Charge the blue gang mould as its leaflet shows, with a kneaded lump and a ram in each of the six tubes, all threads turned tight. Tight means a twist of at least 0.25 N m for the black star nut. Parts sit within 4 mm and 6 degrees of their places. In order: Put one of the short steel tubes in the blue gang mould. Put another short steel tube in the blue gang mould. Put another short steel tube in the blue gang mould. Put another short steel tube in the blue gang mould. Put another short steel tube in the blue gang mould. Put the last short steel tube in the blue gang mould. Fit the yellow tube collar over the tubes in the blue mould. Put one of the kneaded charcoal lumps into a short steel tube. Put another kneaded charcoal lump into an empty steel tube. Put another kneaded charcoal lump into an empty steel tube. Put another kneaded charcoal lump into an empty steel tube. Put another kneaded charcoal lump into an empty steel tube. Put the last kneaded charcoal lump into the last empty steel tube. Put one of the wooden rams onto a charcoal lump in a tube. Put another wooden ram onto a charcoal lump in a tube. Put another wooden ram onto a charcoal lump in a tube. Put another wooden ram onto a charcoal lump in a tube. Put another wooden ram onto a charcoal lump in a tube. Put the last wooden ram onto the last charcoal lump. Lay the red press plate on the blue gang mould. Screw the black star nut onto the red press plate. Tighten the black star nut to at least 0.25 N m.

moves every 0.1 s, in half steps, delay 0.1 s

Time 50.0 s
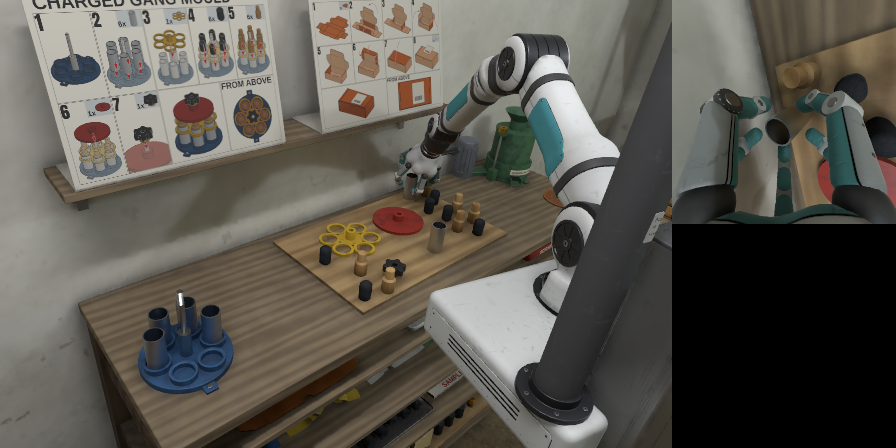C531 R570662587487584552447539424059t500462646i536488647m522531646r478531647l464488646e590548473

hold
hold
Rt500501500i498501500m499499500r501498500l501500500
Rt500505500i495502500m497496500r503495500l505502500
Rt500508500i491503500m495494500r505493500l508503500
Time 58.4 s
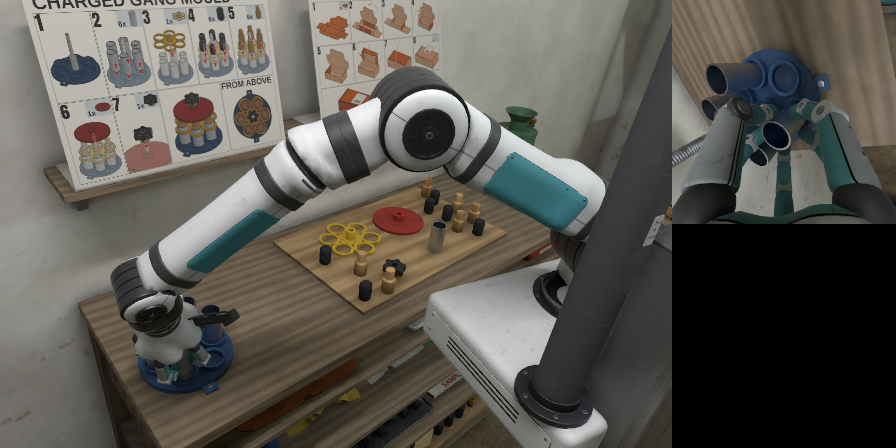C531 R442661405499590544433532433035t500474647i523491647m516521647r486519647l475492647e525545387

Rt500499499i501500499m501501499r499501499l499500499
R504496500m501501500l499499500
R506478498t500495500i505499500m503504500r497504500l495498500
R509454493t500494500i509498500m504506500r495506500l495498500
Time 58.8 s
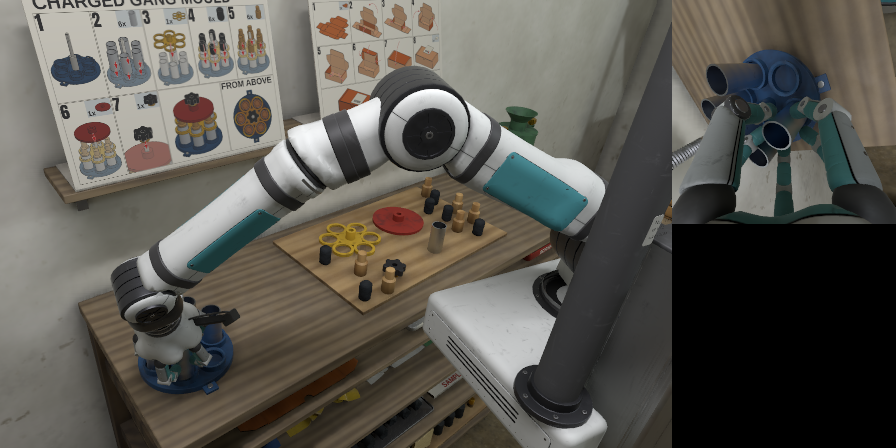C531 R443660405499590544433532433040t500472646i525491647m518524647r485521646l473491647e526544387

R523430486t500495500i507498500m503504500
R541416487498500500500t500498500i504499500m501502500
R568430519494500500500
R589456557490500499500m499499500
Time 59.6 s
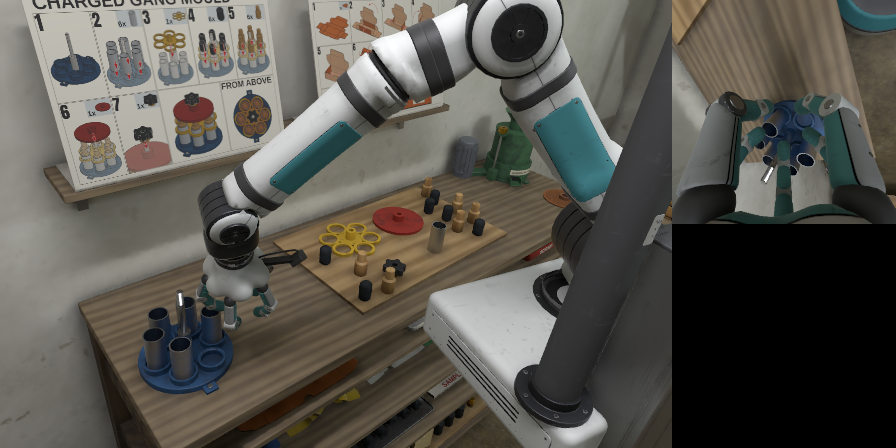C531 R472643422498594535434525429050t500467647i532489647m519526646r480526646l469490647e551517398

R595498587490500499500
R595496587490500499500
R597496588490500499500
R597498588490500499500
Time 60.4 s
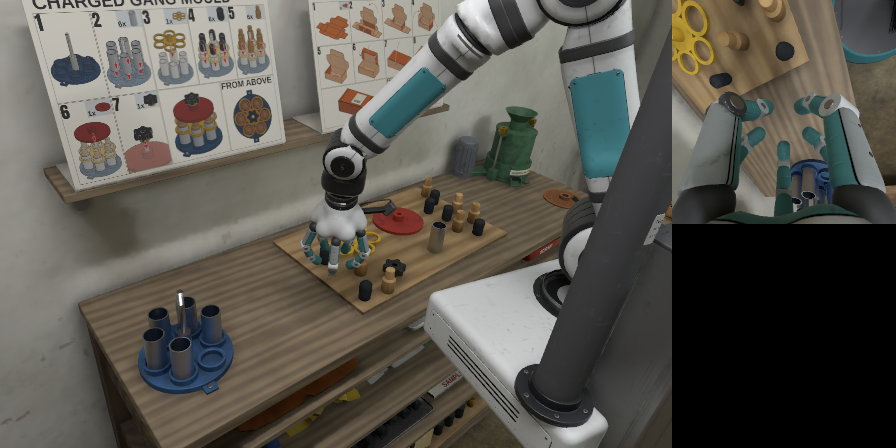C531 R514642459499598518435513425050t500467647i532489647m519526646r480526646l468490647e575507412

R595498587492500499500
R597498587492500499500
R595496587492498499500
R595496589490498499500
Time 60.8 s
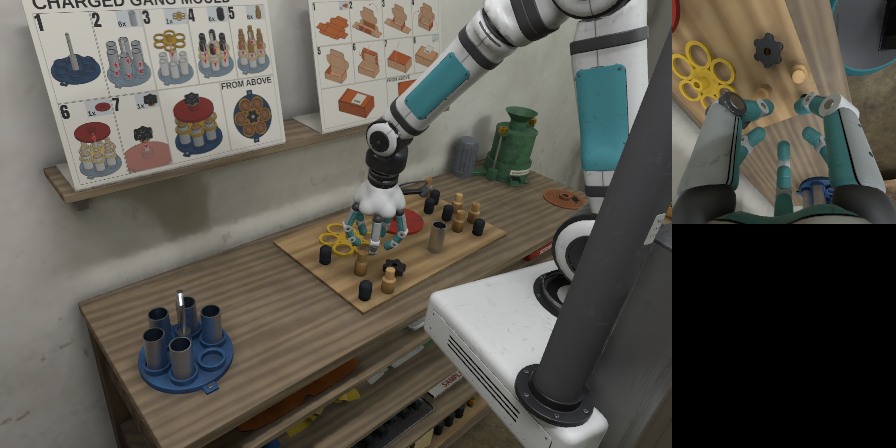C531 R532642475499599512435508424050t500467647i532489647m519526646r480526646l468490647e581506416

R595498589490498497500
R595500587492498497500
R595500587492500499500
R593502587494500498500
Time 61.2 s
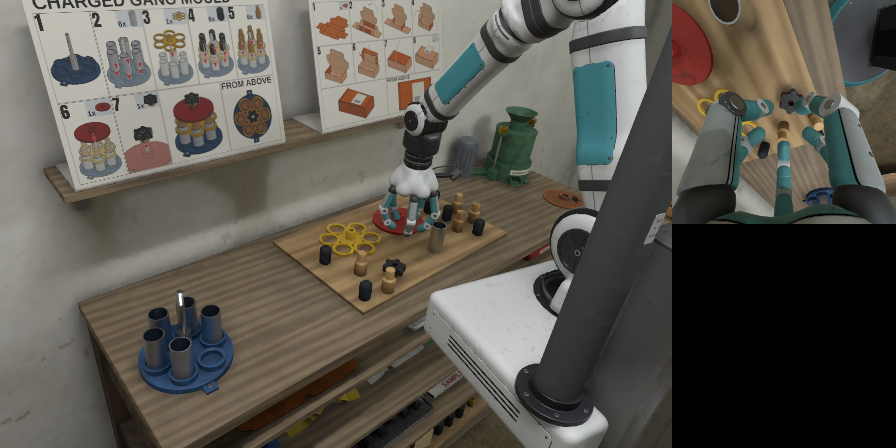C531 R555642496499600503436502423050t500467647i532489647m519526646r480526646l468490647e587509428

R589506583496498498500
R582510576498498498500
R567514563498500498500
R552516548
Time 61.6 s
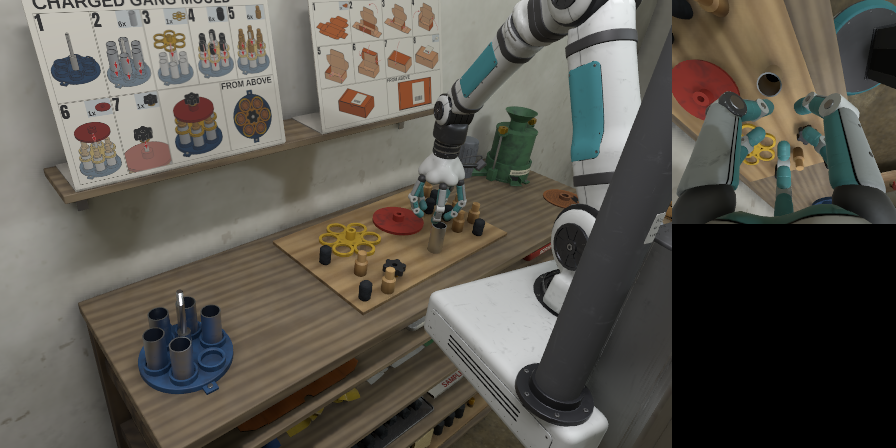C531 R572645512499600499436499423050t500467647i532489647m519526646r480526646l468490647e591513439

R533522531
R519522517
R508514505
R504504502
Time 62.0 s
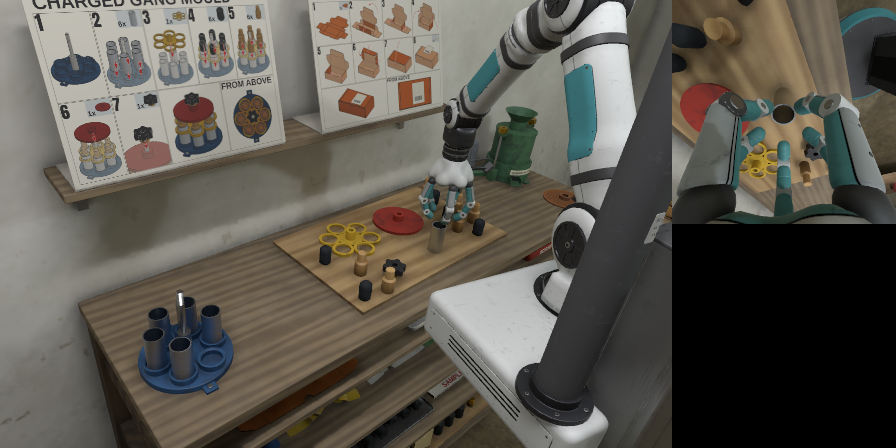C531 R577649517500600499436499423050t500467647i532489647m519526646r480526646l468490647e592516444

hold
hold
R500498498
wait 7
R500516496t500502499i497501499m499498499r502499499l503501499
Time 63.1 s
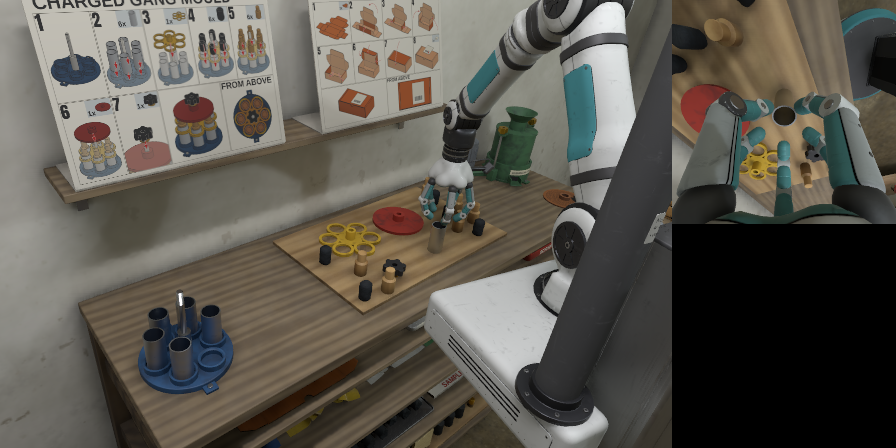C531 R577649517500600500436500423050t500467647i532489647m519526646r480526646l468490647e592516444

R498534496t500505499i492503498m496494498r504495498l507502498
R498542498t500501500i498501500m499499500r501499500l502501500
R500534498t500503499i495502498m497496498r503496498l505502498
R502520498t500498501i503499501m502503501r498502501l497499501
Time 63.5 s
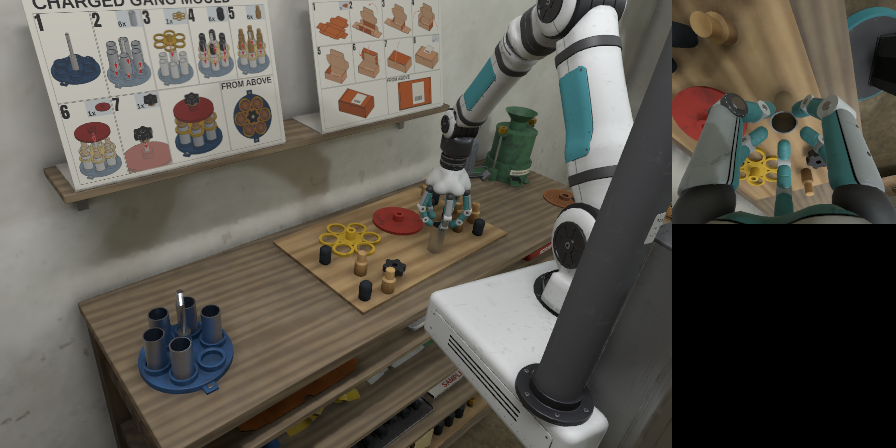C531 R577656517500600500436500423043t500470646i527491646m517523646r483524645l472491646e591520449

hold
hold
hold
Rt500503500i497501500m498498500r502498500l503501500
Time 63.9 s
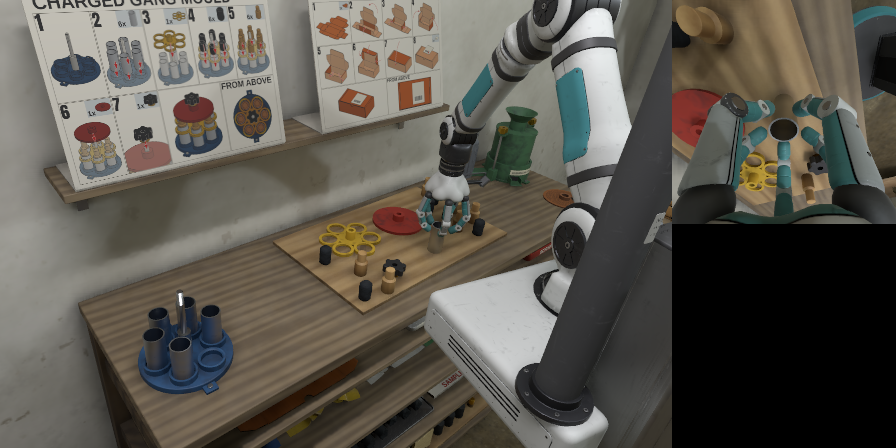C531 R577658517500600500436500423047t500468647i530490647m519526646r481525646l470490646e591520449

R502500498t500507500i493502500m496495500r504495500l506502500
Rt500510500i490503500m494492500r506493500l510503500
Rt500505500i495502500m494492500r506492500l504501500
Rt500505500i495502500m497496500r502496500l505501500
Rt500503499i497501499m499499499r501498499l503501499
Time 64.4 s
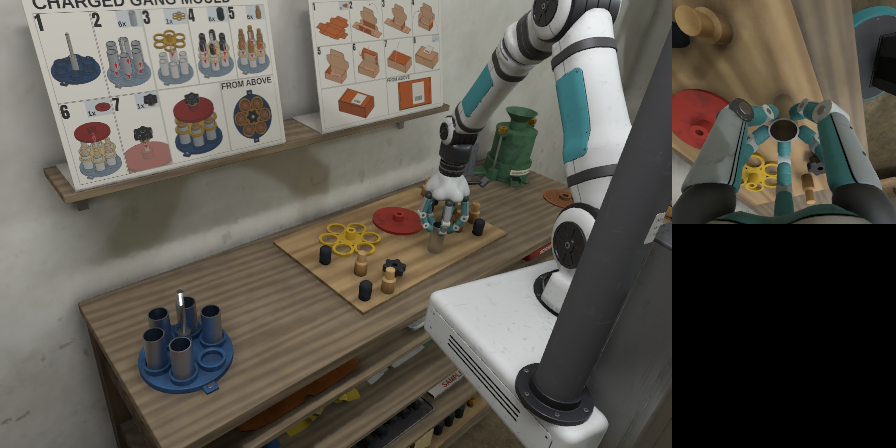C531 R577658516500600500436500423033t500475647i523492647m514520647r485520647l476492647e591520449

Rt500507497i491503496m497495497r504495496l508503496
R500496500t500510495i486504493m493490494r508490494l513505494
R500478498t500511494i485504492m492489493r509488493l515505492
R496456494m492489493r508488493l514504493
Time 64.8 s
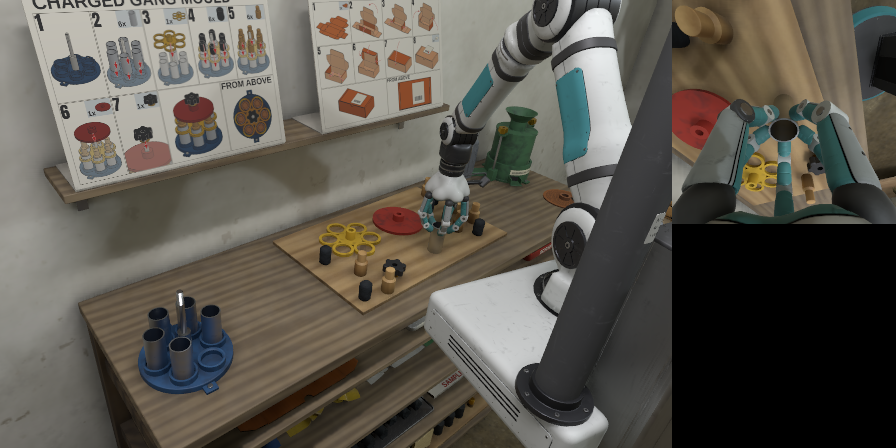C531 R577658516500600500436500423032t500477647i522493647m514519647r486521647l477493647e591520449

R480436478t500508496i488503494m493491495r506489495l512503495
R459424461500498500500t500507497i489502495m495492496r505491495l510503495
R435434441500494500500t500508496i488503494m494491495r506490494l511504494
R418454426500486500500t500510495i487503493m493490494r507489493l513505493
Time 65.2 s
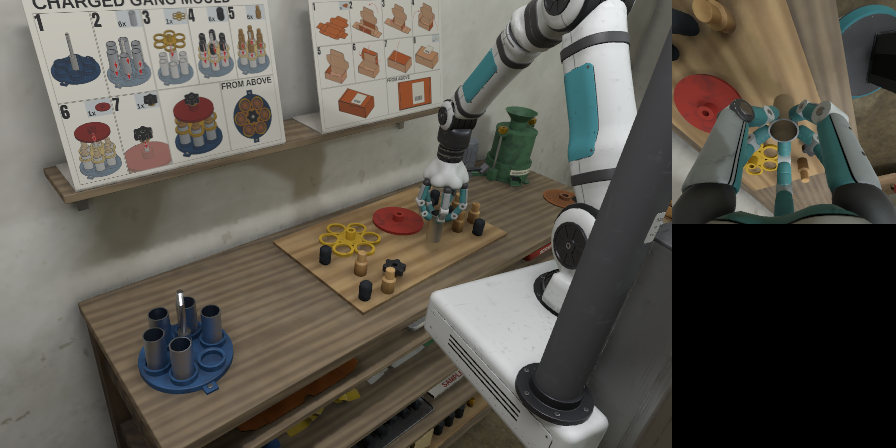C531 R570644511500600500437500422032t500477647i522493647m514519646r486520646l477492647e590512436

R409474421500478500500i486503493r508488493l514505493
R407488419498472500500
R407496417498468500500
R407498417498466502500r507488494
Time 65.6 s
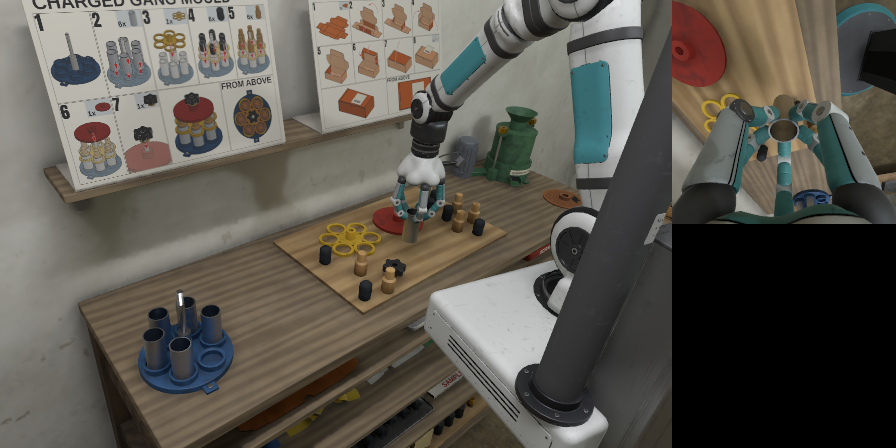C531 R550640494501600500451501413031t500477646i522493646m514519646r486520646l477493646e584508426

R407498417498466502500
R407498417500466502500
R407498417500466502500
R407498417498466502500
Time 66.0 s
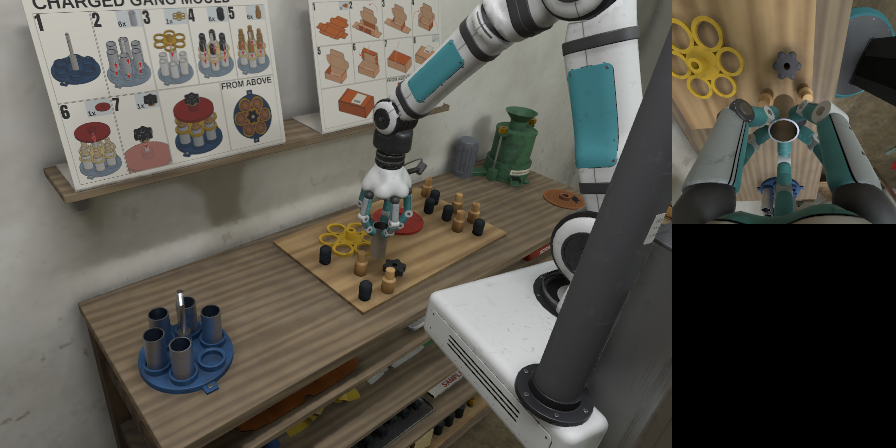C531 R532639479501600500472501404031t500477646i522493646m514519646r486520646l477493646e580508421

R407498417498466502500
R405498419498466502500
R407500417498464500500
R407500417500464500500
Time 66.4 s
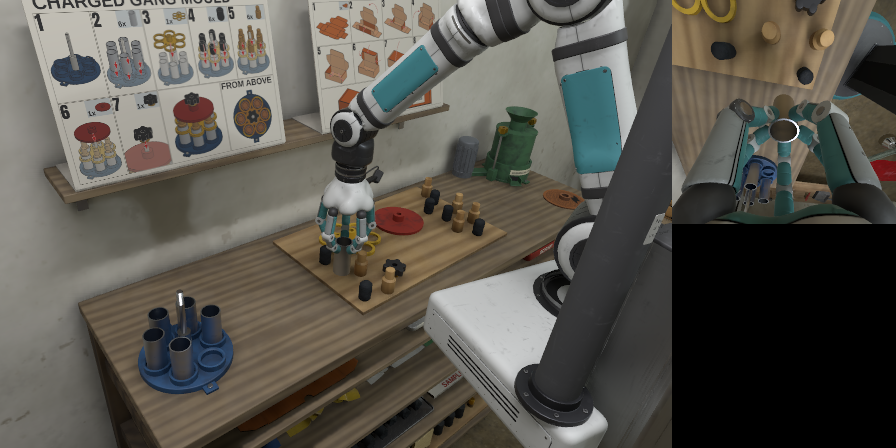C531 R508639459501600500500500400031t500477646i522493646m514519646r486520646l477493646e570509416

R405498417500466502500
R407498417498466502500
R407498417498466502500
R407498419498466502500
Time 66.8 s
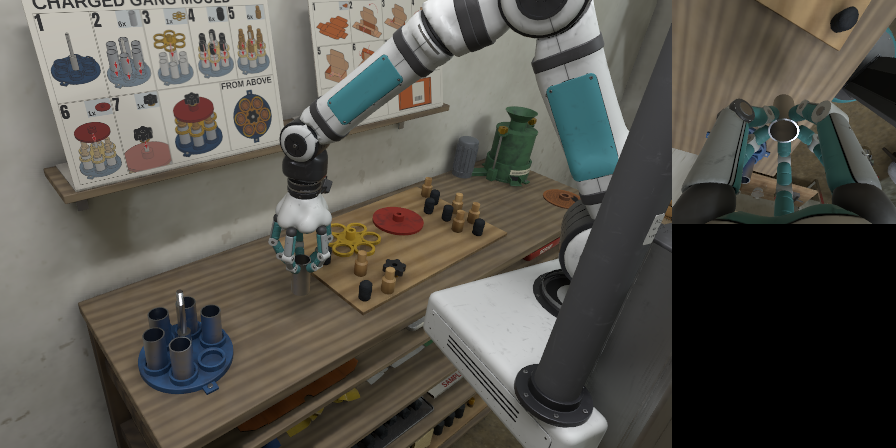C531 R487640442501600500526500404031t500477646i522493646m514519646r486520646l477493646e559513412

R407500417498468502500
R409506419500472502500
R416514423500480502500
R424522432498488502500
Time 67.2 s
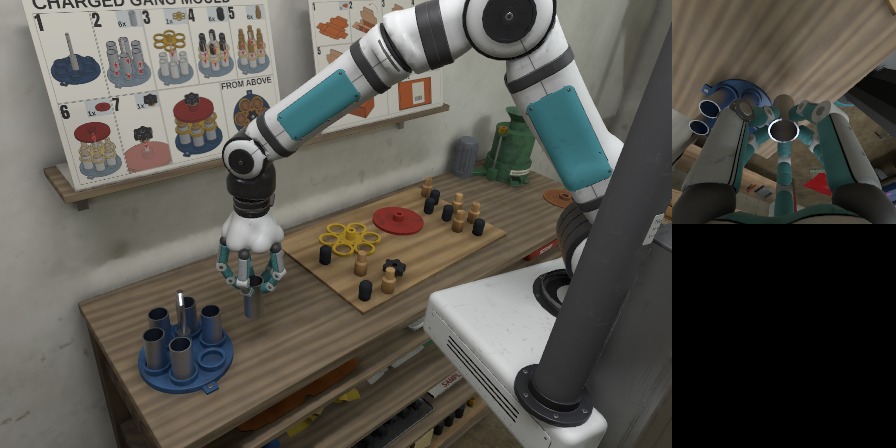C531 R466641425501600501547500412031t500477646i522493646m514519646r486520646l477493646e547521406

R442532448498494500500
R461538463
R480538480500500502500
R493530493
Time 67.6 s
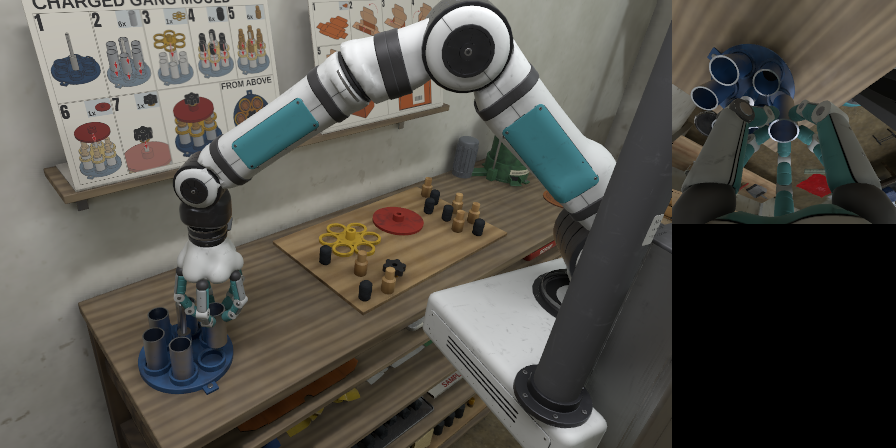C531 R455648415501600500551499414031t500477646i522493646m514519646r486520646l477493646e539528404

R500516498t500510496i485502493m493489494l513505494
hold
hold
hold
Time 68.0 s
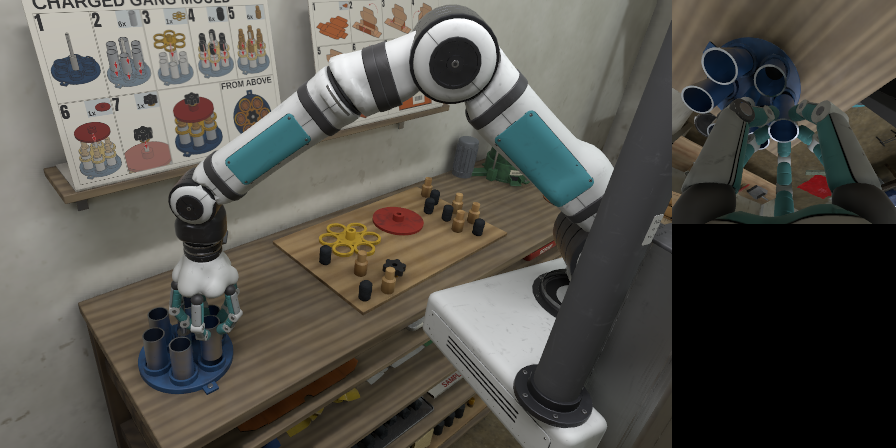C531 R454652414500600500551500414031t500477647i522493646m514519646r486520646l477493646e537530404

hold
hold
R504496502
hold
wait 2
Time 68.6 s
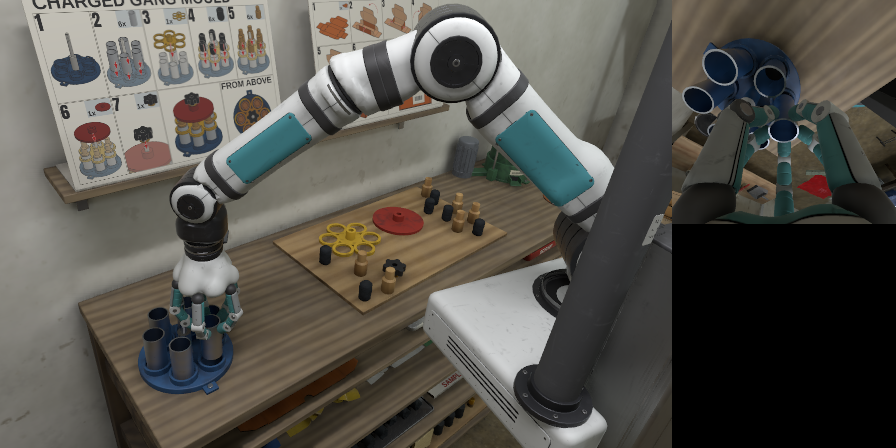C531 R454652414500600500551500414031t500477647i522493646m514519646r486520646l477493646e537530404

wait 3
R502508496
R500518496502500502500
R500522496
R502518498
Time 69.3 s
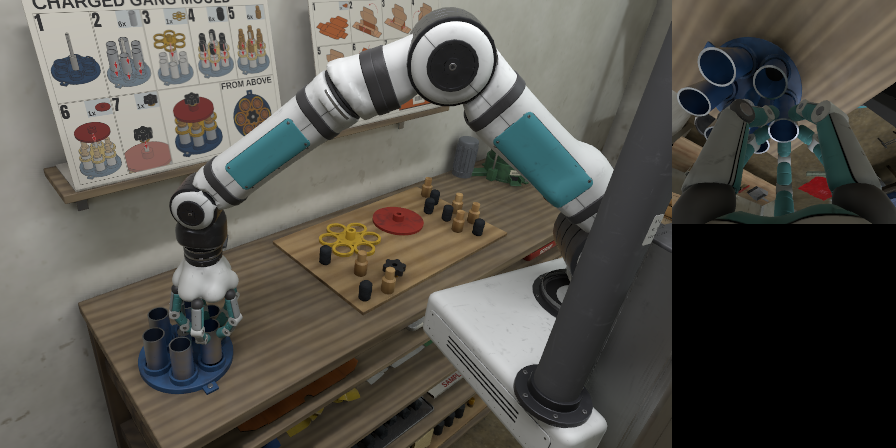C531 R453655414500600501551501414031t500477647i522493646m514519646r486520646l477493646e536531404

hold
hold
hold
hold
R502500500t500508496i489502495m494493496r505491496l510504495
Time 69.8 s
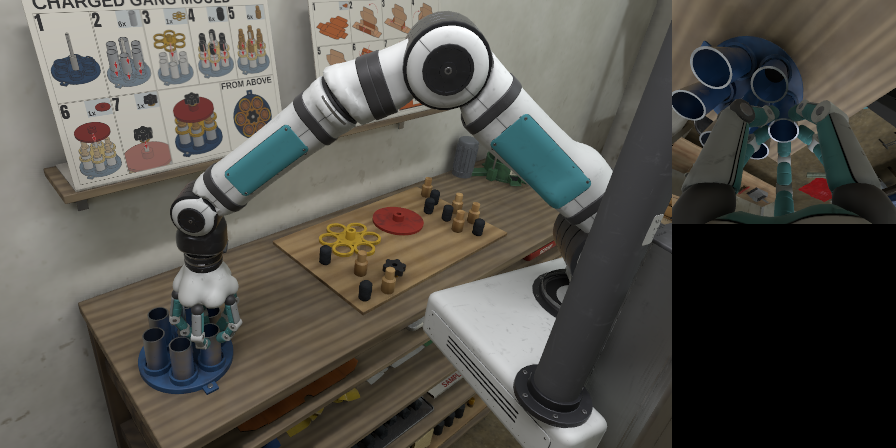C531 R453657414500600501551501414031t500477647i522493646m514519646r486520646l477493646e535532404

Rt500503499i496501499m498497499r502497499l504501499
Rt500499500i501500500m501500500r500501500l499500500
Rm501500500
Rm500501499r499500499
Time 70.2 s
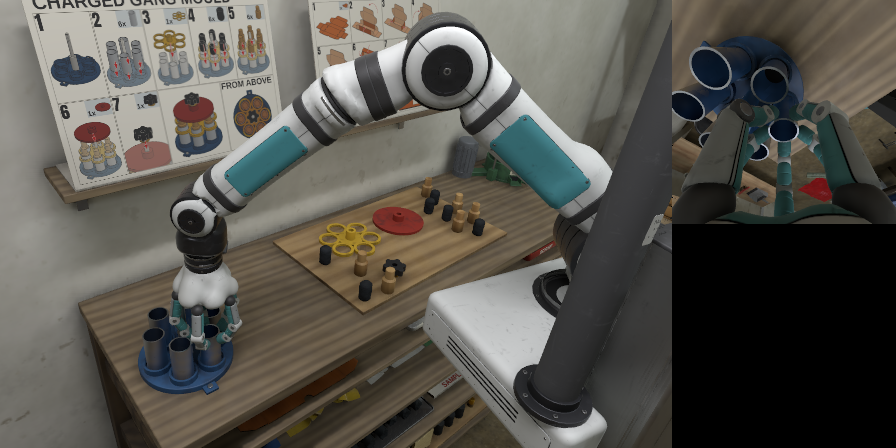C531 R453657414500600501551501414034t500475647i523492647m515520647r485521647l476492647e535532404

R504494500t500499499i500500499m500501499r499500499l499500499
R512478499t500497500i502499500m501502500r498502500l497499500
R524462502t500495500i504498500m503503500r497504500l495498500
R559460509t500497500m502502500r498503500l497499500
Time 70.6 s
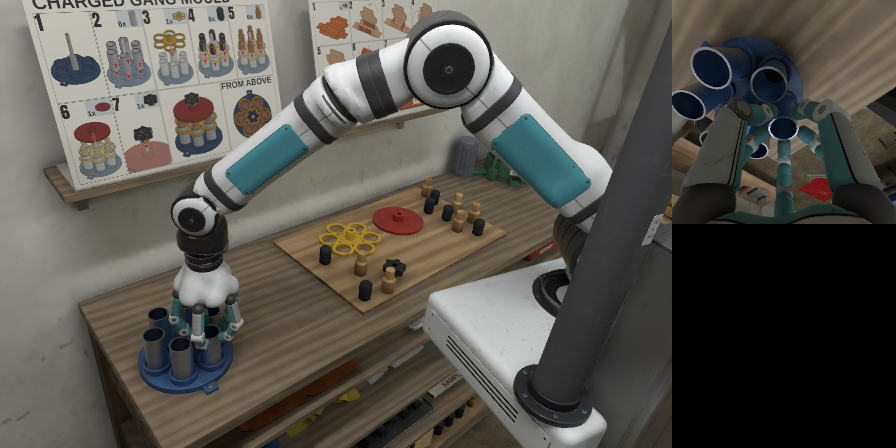C531 R455655414499600501551501414037t500473647i524492647m515521646r484522646l474492647e537529404

R590468523500504500500t500498500r499501500
R600482552500514502500
R593492581498524504500i501500500m500501501
R578500602498532504500
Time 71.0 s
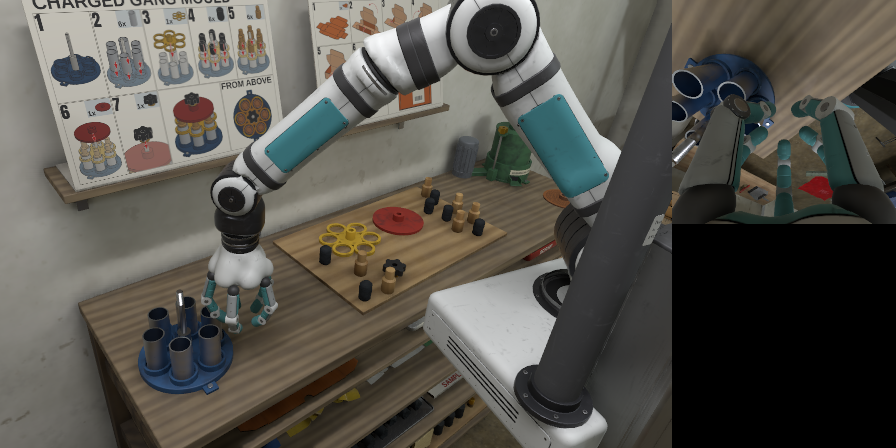C531 R473649422498600501544502410042t500471647i527491647m517523646r482524646l472491647e551518407

R563504613500538504500
R556508618500540504500
R554508618500540504500
R554506618502540504500
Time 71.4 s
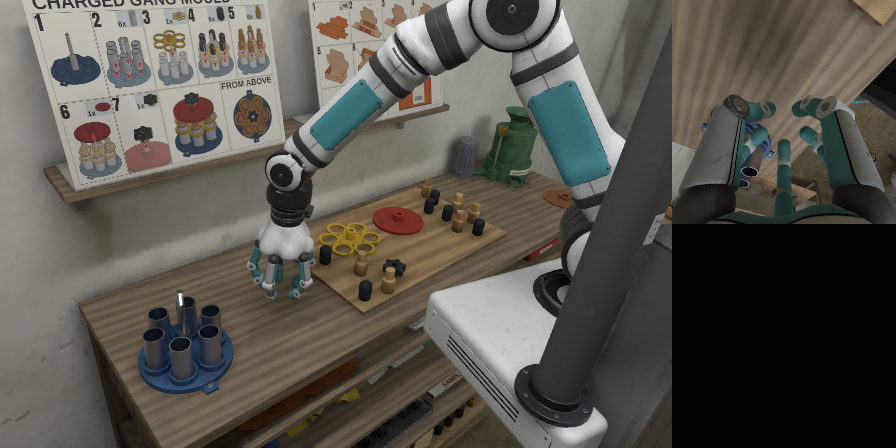C531 R485650443495600501521502402043t500470647i528491647m517524647r482524646l472491647e556516415

R554504618502540506500
R554506618502540506500
R554506618502540504500
R554506618504540504500
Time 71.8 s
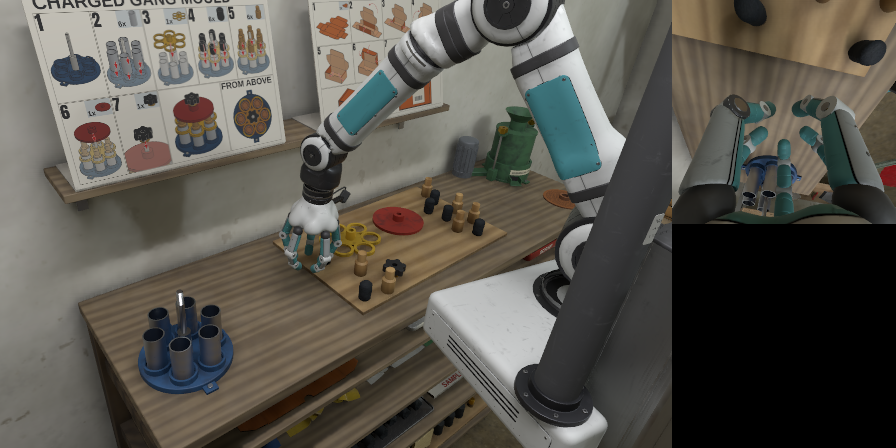C531 R496652469491600503491502400043t500470647i528491647m517524647r482524646l472491647e560517425

R554506618504540504500
R553506616504540504500
R553506616504538504500
R555508610504532504500
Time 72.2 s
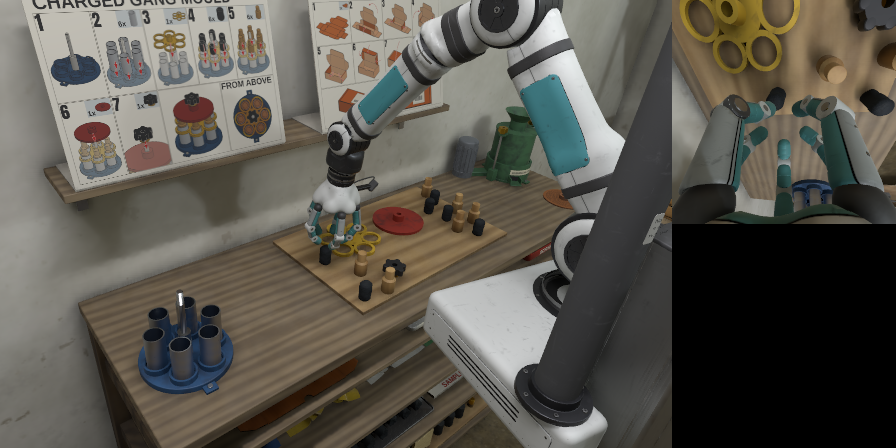C531 R510654497490599508458503409043t500470647i528491647m517524647r482524646l472491647e565521439

R552510600504524504500
R547514581504512502500
R539516561502504500500
R527520540
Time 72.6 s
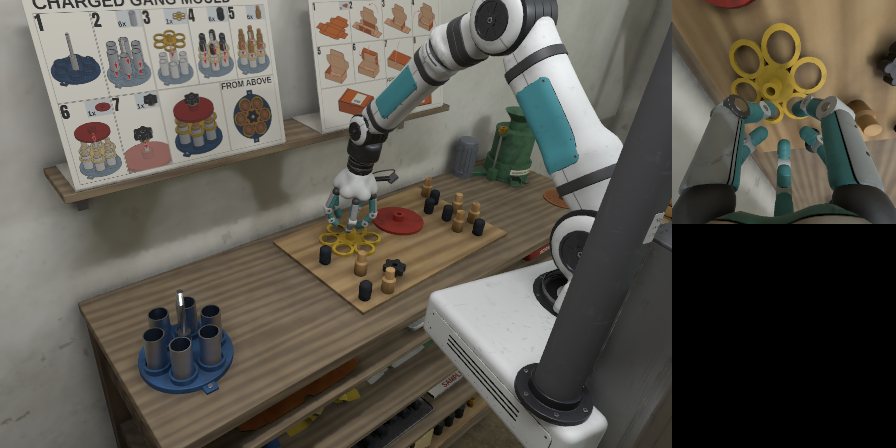C531 R520657518490599511446504416043t500470647i528491647m517524647r482524646l472491647e568527448

R516522523
R509514509
hold
hold
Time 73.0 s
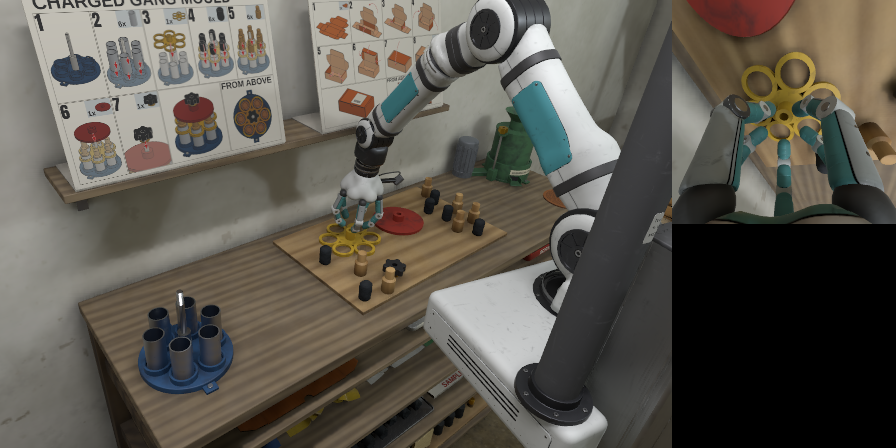C531 R523661522490599512445504416043t500470647i528491647m517524647r482524646l472491647e568529451

hold
hold
R500518500t500503500i497501500m499498500r501498501l503501500
R498534502t500503499i497501499m498497499r501499500l503501499
R498540502t500506497i492503496m495493496r504494497l508502497
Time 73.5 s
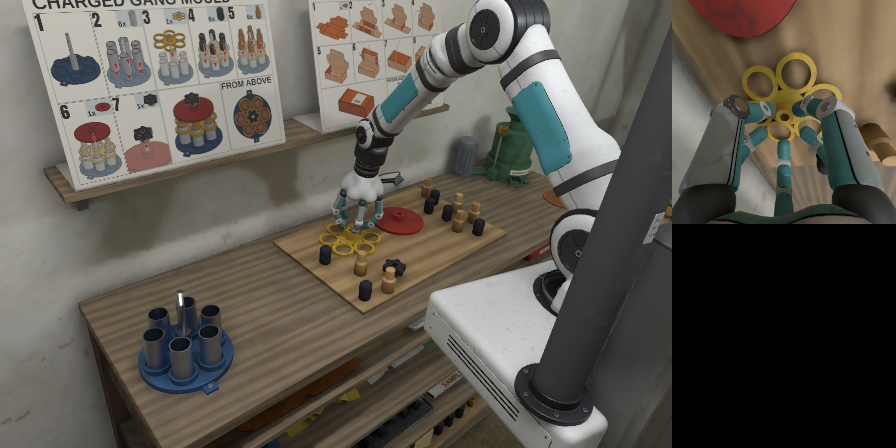C531 R523664522490599512445504416041t500472647i527491647m516523647r483524647l473491647e567531453

R500534502t500501500i499501500m499499500r501498500l501500500
R502518500t500502499i497501499m499498499r502497499l502501499
R502504500t500504499i495502498m497495498r504495498l505502498
Rt500499501i502499501m501502501r500501501l499500501
